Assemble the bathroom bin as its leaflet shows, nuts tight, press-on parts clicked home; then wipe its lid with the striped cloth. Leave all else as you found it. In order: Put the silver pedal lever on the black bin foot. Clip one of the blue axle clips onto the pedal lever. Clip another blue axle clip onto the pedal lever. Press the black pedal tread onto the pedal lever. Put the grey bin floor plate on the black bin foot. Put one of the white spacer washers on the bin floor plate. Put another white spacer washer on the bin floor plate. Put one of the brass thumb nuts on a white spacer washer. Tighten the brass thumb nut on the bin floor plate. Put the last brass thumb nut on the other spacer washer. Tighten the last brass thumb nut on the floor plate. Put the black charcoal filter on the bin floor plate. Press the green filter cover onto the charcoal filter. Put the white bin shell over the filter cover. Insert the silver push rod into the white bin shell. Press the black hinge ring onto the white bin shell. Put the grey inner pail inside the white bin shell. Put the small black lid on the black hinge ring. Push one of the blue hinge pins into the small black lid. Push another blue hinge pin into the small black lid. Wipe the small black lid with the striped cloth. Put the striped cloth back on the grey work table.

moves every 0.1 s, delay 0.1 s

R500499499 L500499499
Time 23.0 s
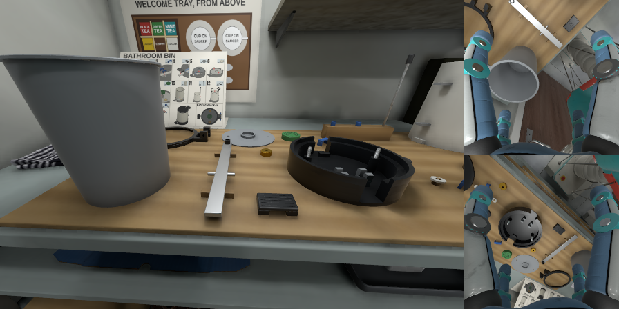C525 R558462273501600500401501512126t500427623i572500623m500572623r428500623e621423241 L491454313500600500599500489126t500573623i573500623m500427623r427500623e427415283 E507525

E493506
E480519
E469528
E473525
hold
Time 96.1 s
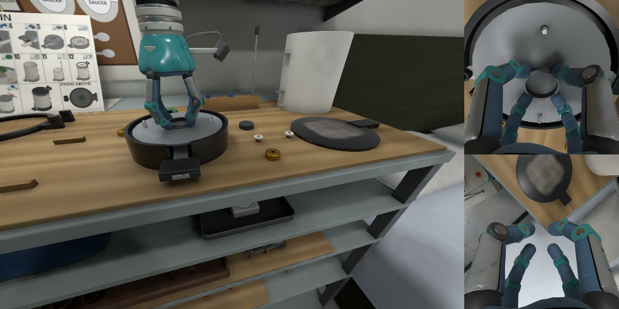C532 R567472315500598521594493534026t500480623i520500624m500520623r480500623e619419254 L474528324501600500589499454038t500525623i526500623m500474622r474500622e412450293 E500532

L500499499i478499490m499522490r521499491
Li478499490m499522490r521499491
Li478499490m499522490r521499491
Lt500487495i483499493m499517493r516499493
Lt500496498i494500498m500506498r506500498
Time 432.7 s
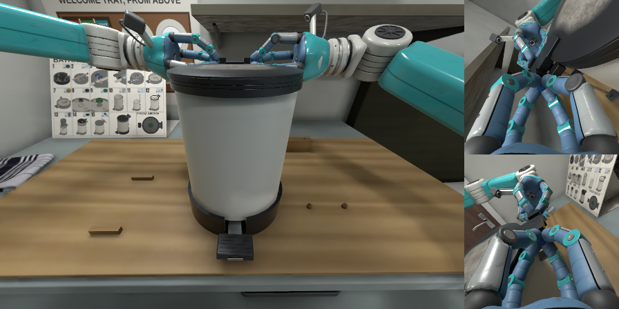C532 R510506342401509510511596526006t500490622i510500623m500510623r490500622e594522274 L489507342599512494491524403006t500509622i510500622m500490622r491500623e396485287 E500532

Rt500498500i502500500m500502500r498500500 Lt500502500i502500500m500498500r498500500
Rt500497500i503500500m500503500r497500500 Lt500503500i502500500m500498500r497500500
Rt500497500 Lt500503500i503500500m500498500
Ri502500500 Lm500497500
R499499498t500499500r497500500
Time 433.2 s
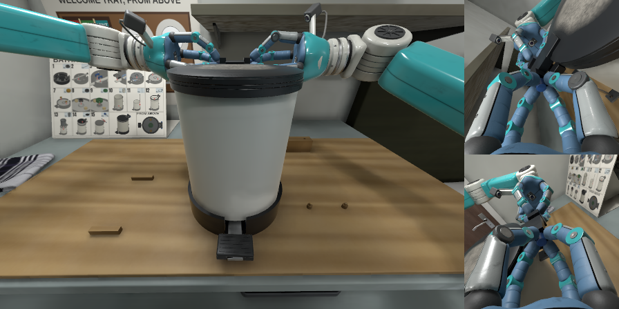C532 R510506342401509510511596526013t500486622i513500623m500513623r488500622e594522274 L490507342599512494491524403012t500514623i512500622m500488622r487500623e396485287 E500532

Rt500501500
Rr497500501 Li503500501m500497501
Rr497500502
Rm500501500r497500502
R500498499r496500502 L500498499i503500501
R505498499 L496498499i504500501m500497501
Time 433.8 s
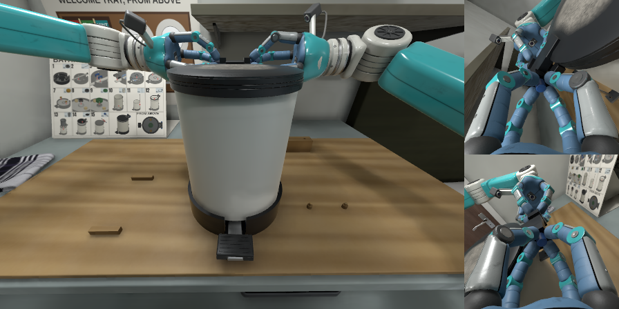C532 R510506342401509510511596526013t500487622i514500623m500513623r487500622e594522274 L490507342599512494491524403014t500514623i513500621m500486621r487500623e396485287 E500532

R511498498 L491498499
R514498498t500499501i502500500m500502500 L487498500i500500501m500500501r498500500
R514498498t500498501r500500501 L486498500t500501500m500500501r497500500
R509499498t500498501i502500500m500502500r501500500 L491499499t500502500i499500500
Rt500498500r501500500 L497499499
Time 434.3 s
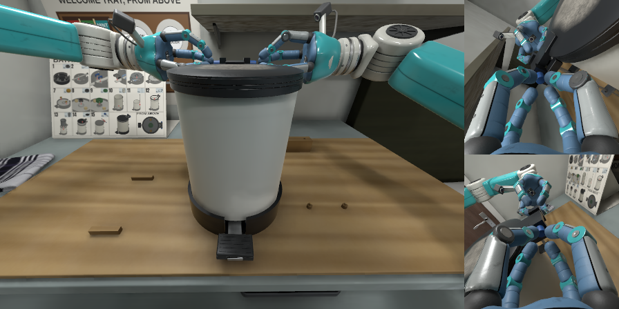C532 R516506341401509510511596526016t500486623i515500623m500515623r484500624e597522273 L484506342599512494491524403016t500514623i516500623m500484623r485500623e393484286 E500532

Rr500500499 Li501500500
Rt500499500
Rt500503500i497500500m500497500r504500500 Lt500498500i498500500m500503500r503500500
Rt500504500i495500500m500495500 Lt500496500i496500500m500505500r505500500
R499498499t500504500i495500500m500495500r504500500 L501498499m500505500
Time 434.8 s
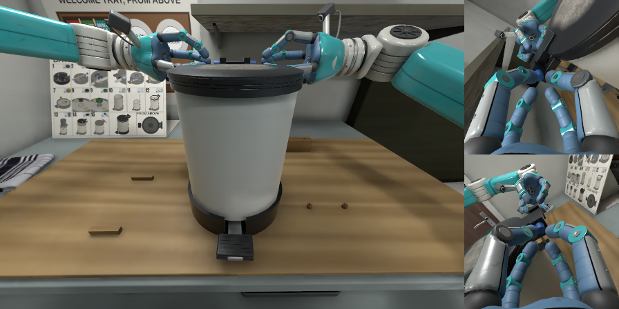C532 R516506341401509510511596526014t500487623i514500623m500514623r486500623e597522273 L484506342599512494491524403014t500514623i514500623m500486623r486500623e393484286 E500532

Rt500504500i495500500m500495500r505500500 L501498499501500501500t500496500i496500500m500505500r505500500
R498498499t500501500i498500499m500498499r502500499 L502498499t500496500i496500500m500505500r505500500
R498498499t500504498i493500496m500493496r507500496 L502499499t500496500i496500500m500505500r505500500
R498498499t500501500i498500499m500498499r502500499 L502499499500499500500t500496501i495500501m500506500r505500500
R498498499499499500500t500504498i493500497m500493497r506500497 L503499499t500496500i495500500m500506499r506500499
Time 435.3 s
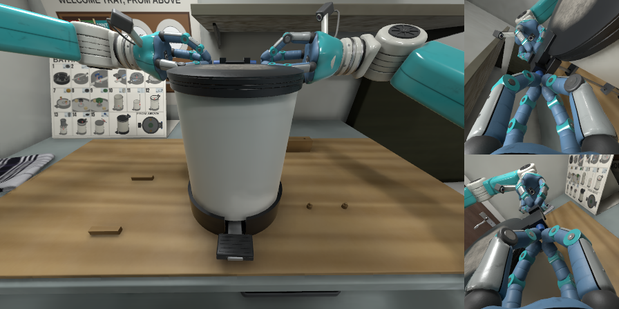C532 R515506341401509510511596526004t500491622i508500622m500508622r492500621e596522273 L485506342599513495491525403003t500508623i509500624m500492624r492500624e393484286 E500532

R497498499t500508496i488500494m500488494r511500494 L503498499t500495500i494500500m500505499
R496499499500500500500t500509495i486500492m500485492r514500492 L504498499t500496498i494500497m500507497r507500497
R496499499t500503498i494500497m500494497r505500497 L504498499t500494497i492500495m500510495r509500495
R497499498t500499502i502500502m500502502r498500503 Li492500495r510500495
R498498498t500500501i499500499m500498499r500500501 L502499498i492500496
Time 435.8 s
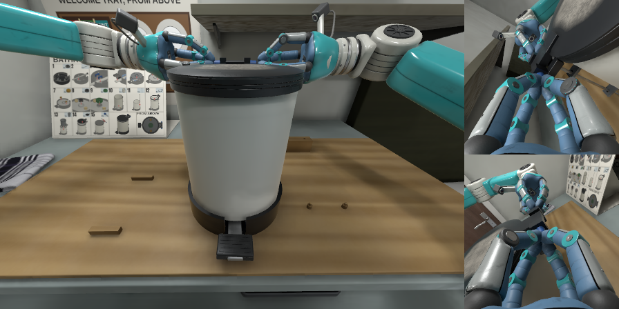C532 R514506341401509510511596525003t500492622i507500622m500508622r493500622e595522273 L487506343599513495492525403000t500507624i508500624m500493625r493500624e394484286 E500532

Rt500502499i497500498m500496498r503500499
Rt500501500i500500501m500499500r500500501
Ri501500501m500500501r500500501
hold
R500499499 Lr509500495
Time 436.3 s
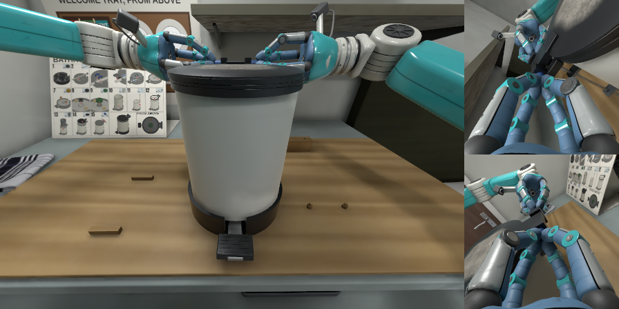C532 R513506341401509510511596525005t500491624i509500623m500509624r492500624e595522273 L487506342599513495492525403000t500507624i508500624m500493625r493500625e394484286 E500532

R499499499r500500499 L502498499
R498499499 L503498499t500495497m500509495
R498498499 L503499498
R498498499m500499499 Lm500509496r508500496
Lm500508496
Lt500496497
Rt500497499i503500500m500503499r497500500 Li493500496
R499499499t500496499i505500500m500504499r495500500 L502499498t500498498i495500497m500505497r504500497
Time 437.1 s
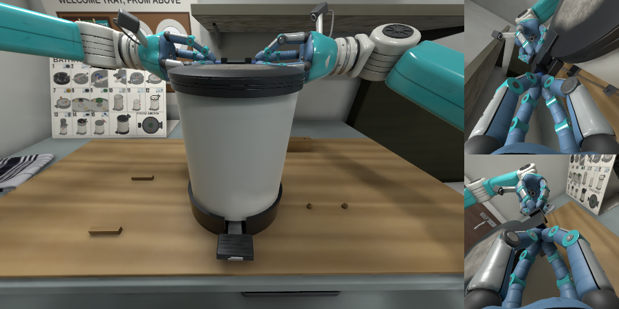C532 R513506341401509510511596525005t500491623i509500623m500509623r491500623e595522274 L487506343599513495492525403000t500507623i508500624m500494625r493500624e394484287 E500532

R500499499t500495499i505500500m500505499 L501499498t500503499i501500498m500498498r498500498
R502498499t500498500m500503500r496500501 L499498498t500506500i505500499m500493499r493500499
R503498499i501500501m500501501r499500501 L497498499t500506500i505500499m500493499
R503498499 L497498499501500500500i504500500
R503499499i499500500r501500500 L497499499t500501500
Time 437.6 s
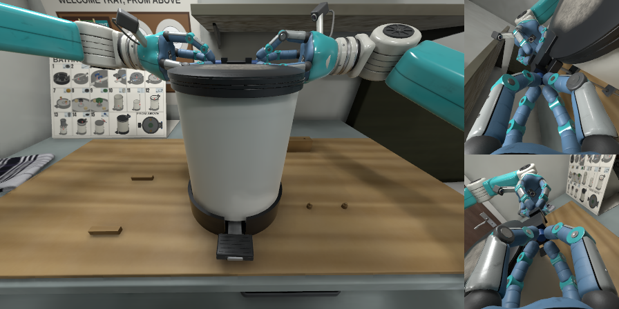C532 R514506341401509510511596525013t500487623i514500623m500513623r486500623e596522274 L487506342599513495492525403012t500513623i512500622m500488623r487500623e394484286 E500532

R505499499 L496499499m500499500
R508498498 L492498500t500504500i505500500m500496500r496500500
R513496497501500498500 L482500499500500502500t500512500i513500500m500488500r488500500
R518494496502500495500 L471502498501501505500t500520500i520500500m500480500r481500500
R520490493504500490500 L461505496503501509500t500524500i525500500m500475500r475500500
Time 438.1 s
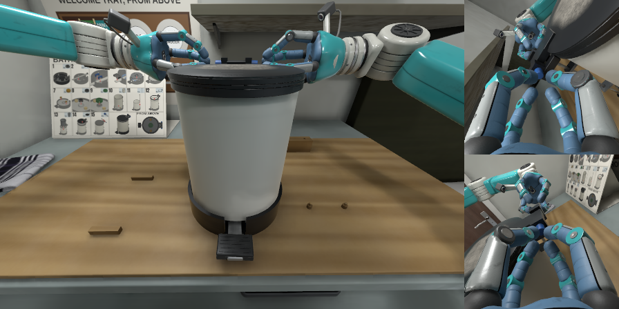C532 R519505341401511510513596526013t500487623i513500623m500513623r487500623e600521272 L480507342599515495491525404028t500521623i520500623m500480623r480500623e390482284 E500532

R519486490505500486500 L455508495504501513500t500520500i521500500m500479500r479500500
R518484488506500483500 L451510494505502515500i514500500
R518484488506499482500 L449510494505503516500t500505500
R517484488506499483500 L449511494505502517500
R517484488506500483500 L449511494505502517500
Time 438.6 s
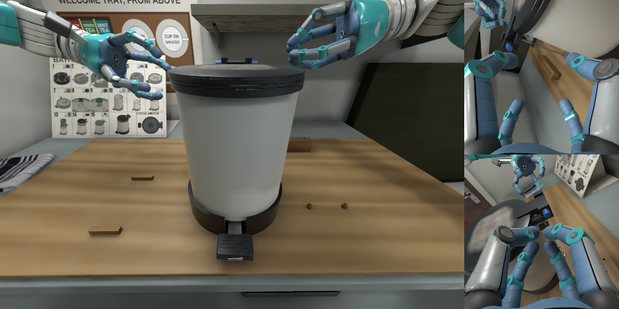C532 R529499336408537512539585535013t500487623i513500623m500513623r487500623e613508273 L455513340591540494481529406075t500545623i544500623m500456623r456500623e379472277 E500532

R517484487506500482500 L449511493505502516500
R518484488506499482500 L449511494505502516500
R518484488506499482500 L449511495505502517500
R517484488506500482500 L449512495504502517500
R517484487505499483500 L450511494504503517500
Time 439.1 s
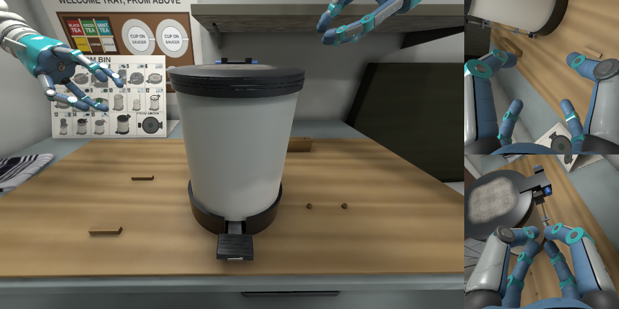C532 R539492330425564518564563544013t500487623i513500623m500513623r487500623e621492274 L426521337574567496468530410075t500545623i545500623m500456623r456500623e372465270 E500532

R517485488504498483500 L450511494504503517500
R517485488503497482500 L450511494503503516500
R516485488502496482500 L450511495503504516500
R516484488501495482500 L449512495503504517500
R517485488501495482500 L449512494503504517500
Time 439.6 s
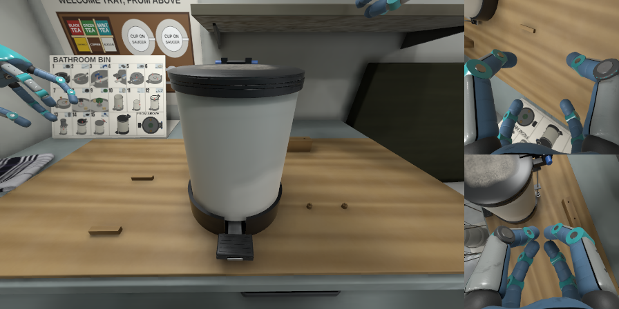C532 R549485324449584519578536551013t500487623i513500623m500513623r487500623e623477275 L398528334550586496454523414075t500545623i545500623m500456623r456500623e368462265 E500532

R517485488502496482500 L450512494503504516500
R517485488502496481500e500471499 L450512494502504517500e497500497
R516485488502495481500e502464496 L450512494502504517500e498499496
R516485488501495482500e502463492 L450512494503503516500e497497497
R516486488501496483500e501466492 L451511495503503516500e498500497
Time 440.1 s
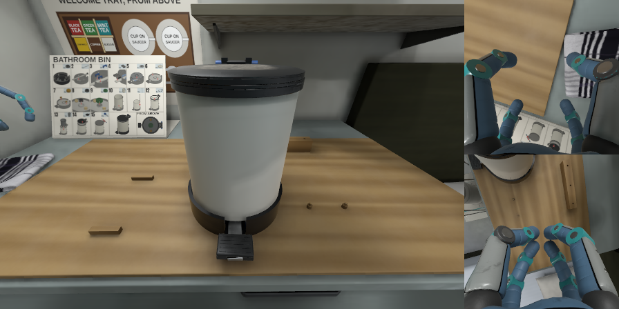C532 R560478318479596519581506559013t500487623i513500623m500513623r487500623e624460274 L369536331521598498442511419075t500545623i545500623m500456623r456500623e367461263 E500532

R515487489502497484500e500473493 L455510495503504515500
R512490492501497488500e500480494 L466508496502503512500
R508493494501498492500e499486496 L478505497501501508500
R504496497500499496500e500494498 L490502498
hold
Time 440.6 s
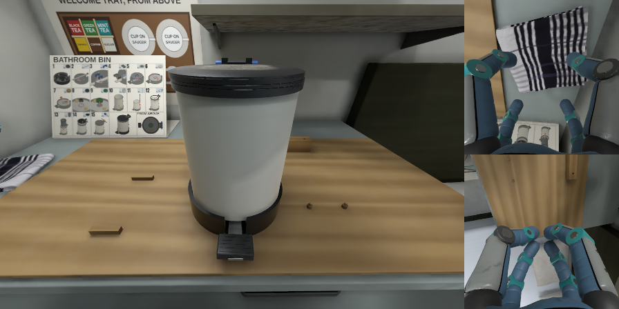C532 R567473314500598521577487563013t500487623i513500623m500513623r487500623e624450271 L350540329500600500437500422075t500545623i545500623m500456623r456500623e366463262 E500532

R499498499500500500500
hold
R500499499
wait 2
L501498500
hold
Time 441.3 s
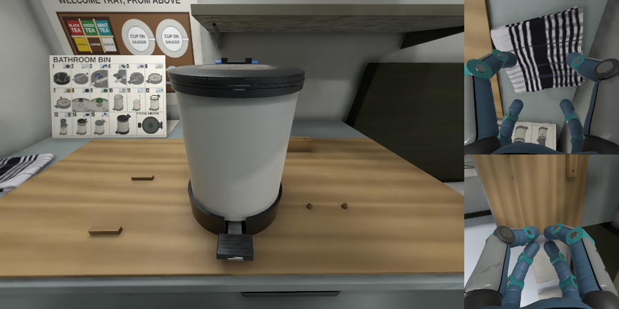C532 R566473314500598521576487563013t500487623i513500623m500513623r487500623e624450271 L350541329500600500438500422075t500545623i545500623m500456623r456500623e366463262 E500532

hold
hold
L500502499
L500507500
L500514500
L500520501
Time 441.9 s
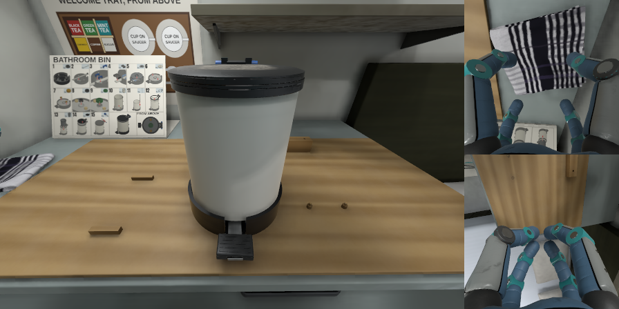C532 R566473314500598521577487563013t500487623i513500623m500513623r487500623e624450271 L350544329500600500438500422075t500545623i545500623m500456623r456500623e366464263 E500532

L499525501
L499526501
L499526502500501501500
L500525502
L500522501500500500500
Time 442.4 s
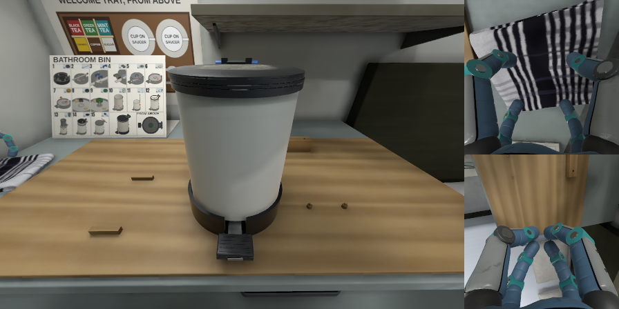C532 R566473314500598521577487563013t500487623i513500623m500513623r487500623e624450271 L350559330499600500437500423075t500545623i545500623m500456623r456500623e369474267 E500532

L500518500
L500514500
L500510499
L500506499
L500505499r499500500
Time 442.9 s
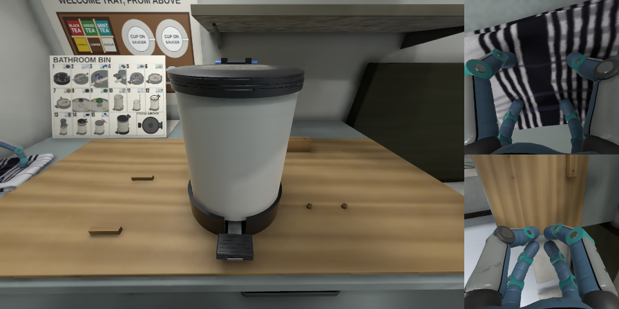C532 R567473314500598521577487563013t500487623i513500623m500513623r487500623e623450271 L350565331499600500437500422075t500545623i545500623m500456623r456500623e371479270 E500532

L500505499
L500505499
Lm500499500
Li500500501r498500500
Lm500498501
L500504499
L500503499
L500502499
L500501499t500496500i496500500m500504500r503500500
Lt500495500i495500500m500505500r505500500
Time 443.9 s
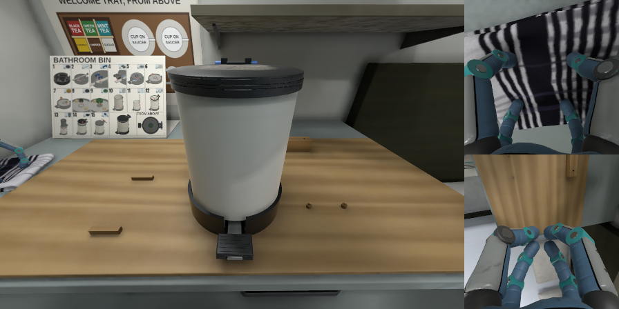C532 R566473314500598521577487563013t500487623i513500623m500513623r487500623e624450271 L350565331500600500437500422075t500545623i544500623m500456623r456500623e371479269 E500532

Lt500495500i495500500m500505500
Lt500495500i495500500m500505500r505500500
Lt500495500i495500500m500505500r505500500
Lt500495500i495500500m500505500
Lt500495500i495500500m500505500r505500500
Lt500495500i495500500m500505500
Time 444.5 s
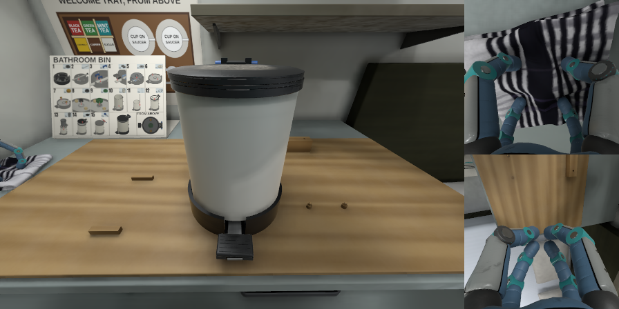C532 R566473314500598521577487563013t500487623i513500623m500513623r487500623e624450271 L350565331500600500437500422060t500536623i538500623m500462623r462500623e371479269 E500532

Lt500495500i495500500m500505500r504500500
Lt500495500i495500500m500505500r505500500
Lt500495500i495500500m500505500
Lt500495500i495500500m500505500r504500500
Lt500495500i495500500m500505500r504500500
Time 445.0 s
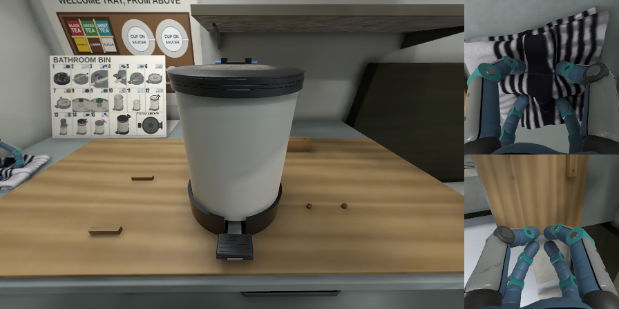C532 R566473314500598521577487563013t500487623i513500623m500513623r487500623e624450271 L350565331500600500437500422048t500530623i532500623m500468623r467500623e371479269 E500532

Lt500495500i495500500m500505500r504500500
Lt500495500i495500500m500506500r504500500
Lt500495500i495500500r504500500
Lt500494500i495500500m500506500r504500500
Lt500494500i495500500m500506500r504500500
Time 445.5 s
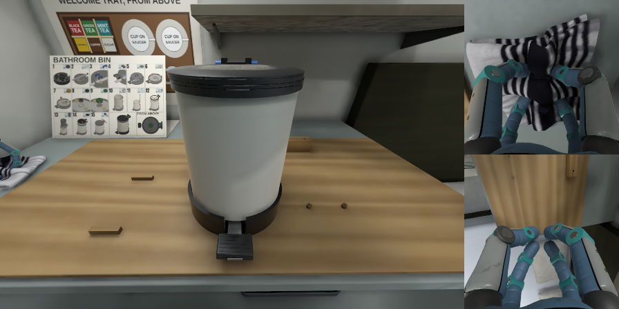C532 R566473314500598521577487563013t500487623i513500623m500513623r487500623e624450271 L350565331500600500437500422036t500523624i526500623m500474623r471500623e371479269 E500532

Lt500494500i494500500m500506500r505500500
Lt500494499m500506499
Lt500494499i494500499m500506499r505500500
Lt500494499i493500499m500506499r505500500
Lt500494500m500506500r505500500
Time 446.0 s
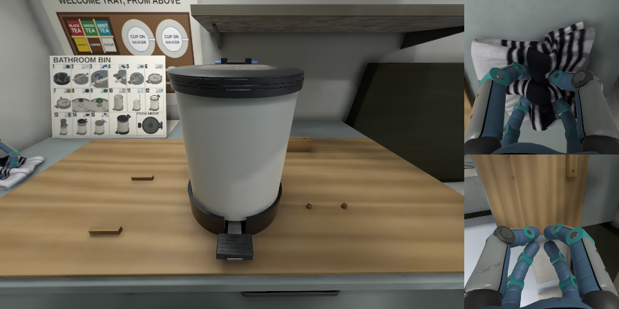C532 R566473314500598521577487563013t500487623i513500623m500513623r487500623e624450271 L350565331500600500437500422023t500516624i522500624m500480623r475500624e371479269 E500532

Lt500494500i494500500m500506500r506500500
Lt500499499i498500499m500506499r507500499
Lm500508499r507500499
Lm500508499r508500499
Lt500497499i497500499m500504499r504500499
Lt500484492i477500489m500522487r523500488
Lt500472481i462500472m500537469r538500471
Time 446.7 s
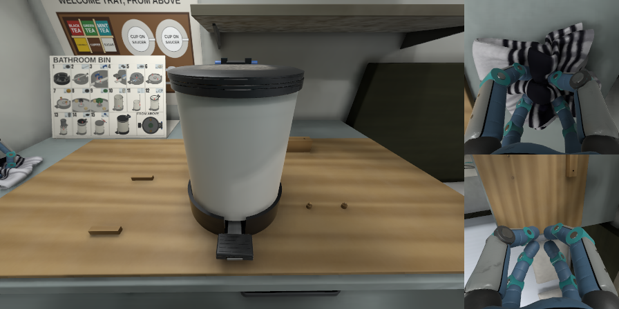C532 R566473314500598521577487563013t500487623i513500623m500513623r487500623e623450271 L350565331500600501437500422018t500515624i521500624m500483625r479500624e371479269 E500532

Lt500467472i456500459m500543455r544500458
Li459500461m500540458r541500460
Lt500470474i460500463m500539461r540500462
Li461500463
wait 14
L500501498
L500497498
L500491498
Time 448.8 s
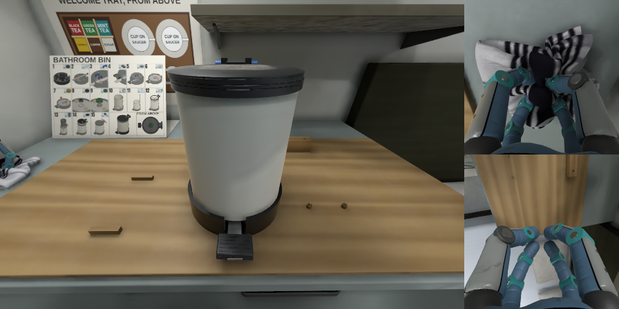C532 R566473314500598521577487563013t500487623i513500623m500513623r487500623e624450271 L350565331500600500437500422009t500511621i515500621m500489621r484500621e371478269 E500532

L500480498
L500470499
L500465499
L500465499
L500465500
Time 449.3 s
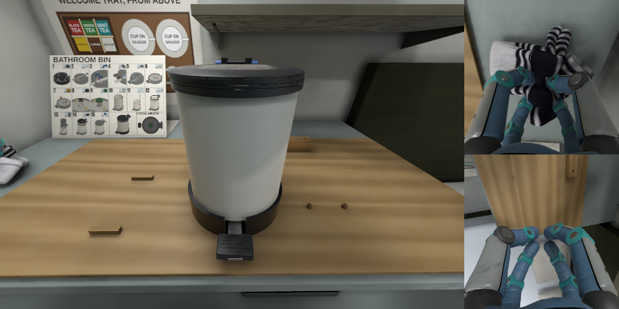C532 R566473314500598521577487563013t500487623i513500623m500513623r487500623e624450271 L350552330500600500437500422008t500511621i515500621m500489621r484500621e368469266 E500532

L500465499
L504464498500501500500
L510465497500502500500
L521465496500505500500
L532466493500508500500
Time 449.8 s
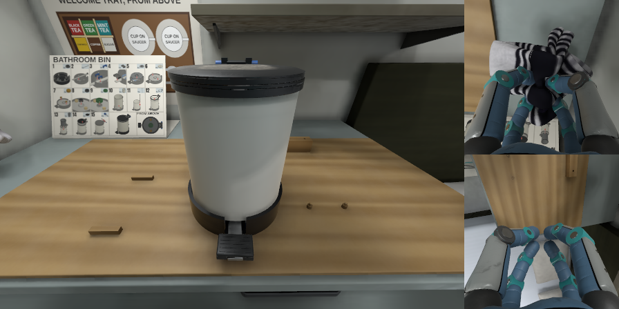C532 R566473314500598520577487563013t500487623i513500623m500513623r487500623e624450271 L353534330500600500435500424008t500511621i515500621m500489621r484500621e366458261 E500532

L539467491500510501500
L543467491500510500500
L544468491500511500500
L545468491500512500500e503482496
L545468491499513500500
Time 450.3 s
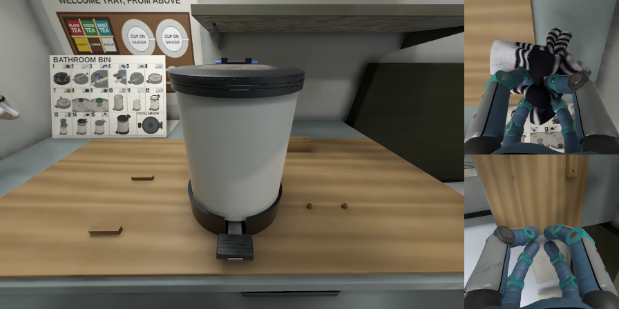C532 R566473314500598520577487563013t500487623i513500623m500513623r487500623e624450271 L375517326499600501422500437008t500511621i514500621m500489621r484500621e365448255 E500532

L546469491499514500500
L546470492500516500500
L547470492500518499500
L548470492500519499500
L547471492500519500500
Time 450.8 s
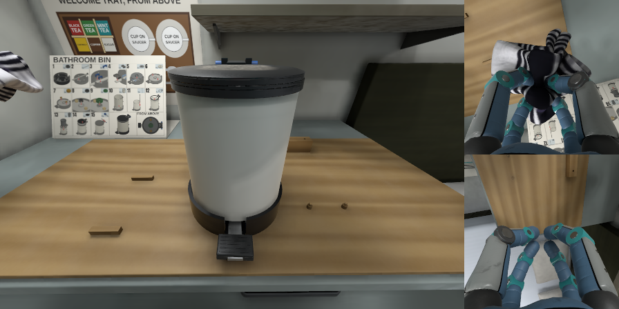C532 R566473314500598520577487563013t500487623i513500623m500513623r487500623e624450271 L401501322500600500407500462008t500511621i514500621m500489621r485500621e369441258 E500532

L547471492499519500500
L547471493499519500500e519485514
L548474493500519500500e522484515
L550478493500518500500
L551482493500517500500
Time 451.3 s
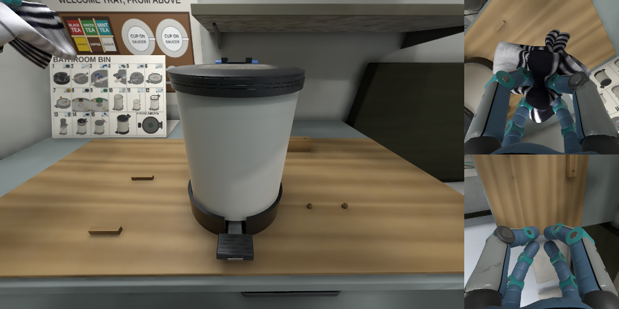C532 R566473314500598521577487563013t500487623i513500623m500513623r487500623e624450271 L427486319499600500400499496008t500511621i514500621m500489621r485500621e380434266 E500532

L552485493500516500500
L554487493500516500500
L554487493500516499500
L554487493500516499500r539500463
L553487493500516500500
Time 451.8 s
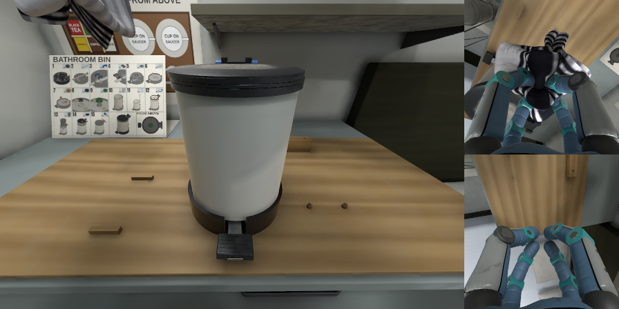C532 R566473314500598521577487563013t500487623i513500623m500513623r487500623e624450271 L456479316499600500403499526008t500511621i513500620m500489621r485500621e398429277 E500532

L552488493500516500500
L548489494500515500500
L536491495500511500500
L522494496500507499500
L509497498500504499500
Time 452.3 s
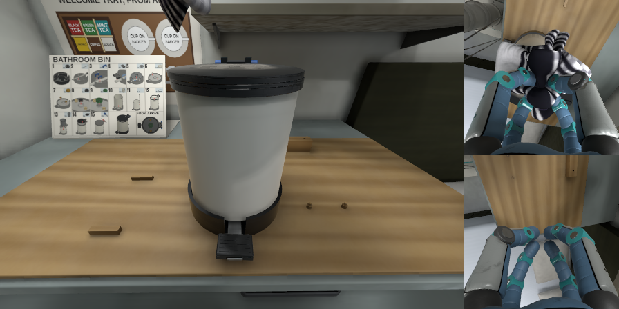C532 R566473314500598521577487563013t500487623i513500623m500513623r487500623e623450271 L480474314499600500412499548008t500511621i513500620m500489621r485500621e416427283 E500532

L502498499
hold
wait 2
L500499499500501500500
hold
hold
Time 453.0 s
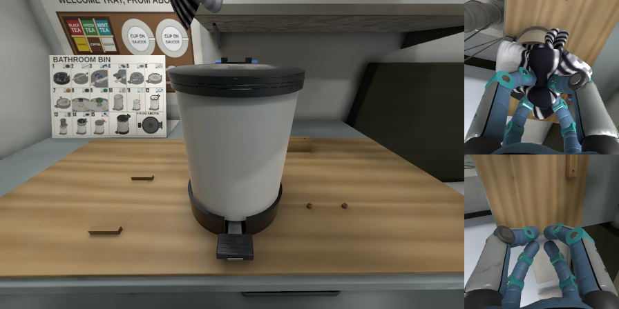C532 R566473314500598521577487563013t500487623i513500623m500513623r487500623e624450271 L481474314500600500414500550008t500511621i513500620m500489621r485500621e416427283 E500532

hold
hold
L501503499
L504510499
L509521499
L512530498
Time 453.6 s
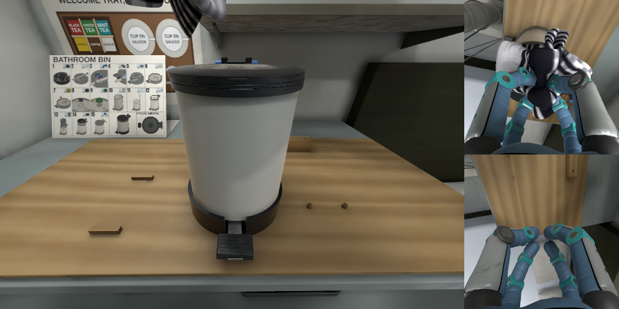C532 R566473314500598521577487563013t500487623i513500623m500513623r487500623e624450271 L483479314500600500414500550008t500511621i513500620m500489621r485500621e418429284 E500532

L511533498
L509531497
L506526495e503507504
L502520494
L500513495
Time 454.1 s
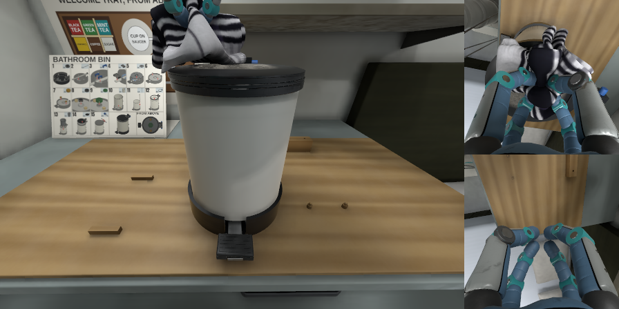C532 R566473314500598520577487563013t500487623i513500623m500513623r487500623e624450271 L487495312499600500414499550008t500511621i513500620m500489621r485500621e420434287 E500532

L500508497
L500503498
hold
L500499499
hold
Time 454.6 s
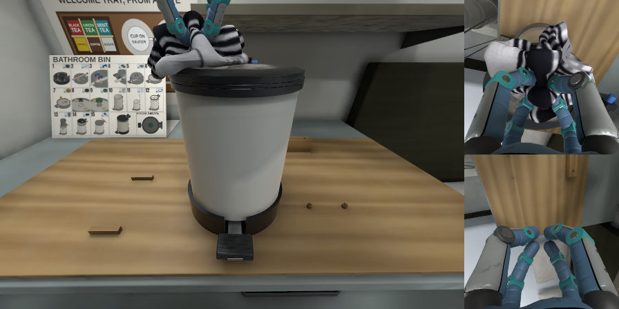C532 R566473314500598521577487563013t500487623i513500623m500513623r487500623e624450271 L487497311499600500414499550008t500511621i513500620m500489621r485500621e420435288 E500532

hold
L500501499
L500502499
L500503499
L500503499
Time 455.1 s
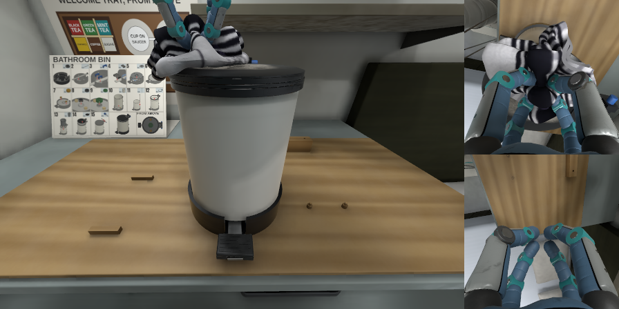C532 R566473314500598521577487563013t500487623i513500623m500513623r487500623e624450271 L487499311500600500414500550008t500511621i513500620m500489621r485500621e420436288 E500532

L500502499
hold
hold
hold
hold
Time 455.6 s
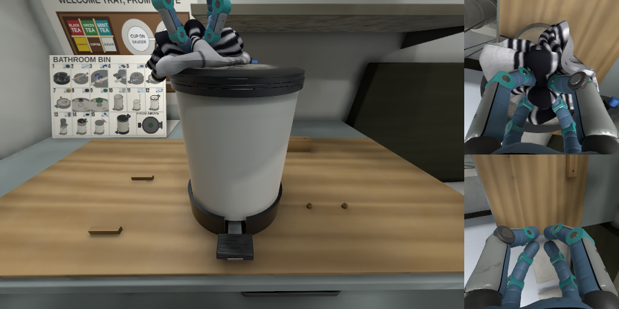C532 R566473314500598521577487563013t500487623i513500623m500513623r487500623e624450271 L487499311500600500414500550008t500511621i513500620m500489621r485500621e420436288 E500532

L501500495
L504500490
L510500483
L517500478
L525500480
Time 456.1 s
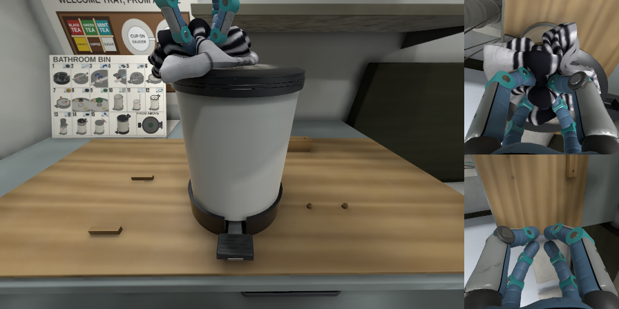C532 R566473314500598521577487563013t500487623i513500623m500513623r487500623e624450271 L491500305500600500414499550008t500511621i513500620m500489621r485500621e422435288 E500532

L530500486
L533500496
L533500504
L529500514
L523500522
